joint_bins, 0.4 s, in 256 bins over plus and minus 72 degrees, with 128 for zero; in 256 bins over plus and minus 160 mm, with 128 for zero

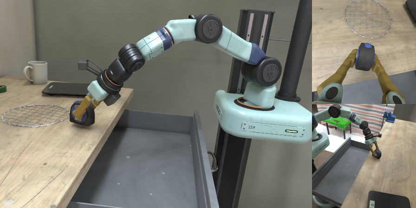R joints 69 54 68 132 -34 -105, 146 -494 204, -21 -61 -76, -94 33 0, 30. Torso joints 721. Camera 853 -251 473, -95 -5 -30, -8 99 8

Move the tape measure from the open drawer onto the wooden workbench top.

128 130 126 129 128 126 0 128
